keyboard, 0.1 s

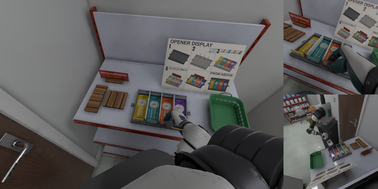R 122 634 295, -40 91 14, 18 -7 98, 0, tips 15 40 124, 23 53 124, 6 53 125, -10 43 56, -22 41 51. Base. Head -27 53. Camera 1540, 0 80 60, 100 0 0

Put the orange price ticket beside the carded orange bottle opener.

> f1
